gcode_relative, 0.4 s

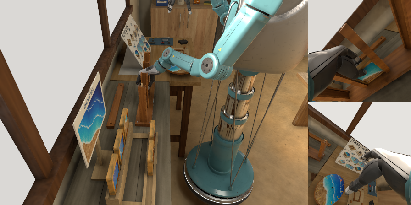R 390 -261 393, 0 0 -100, 100 0 0, 96, tips 15 -12 123, 21 106 124, 4 106 125. L 475 113 110, 11 4 -99, -96 -25 -12, 12, tips 16 -33 124, 22 -60 125, 5 -60 126. Base. Camera 146 1018 761, 23 -75 -62, -96 -29 0

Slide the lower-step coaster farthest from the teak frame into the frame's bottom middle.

T1 G91 G1 X0.1 Y0.0 Z-0.3
T2 G91 G1 X0.2 Y-0.1 Z-0.8 A0.0 B0.0 C0.0 S32.1
T2 M100 (thumb) -0.1 12.6 0.3
T2 M100 (index) 0.2 -12.7 0.2
T2 M100 (middle) 0.0 -12.1 0.2
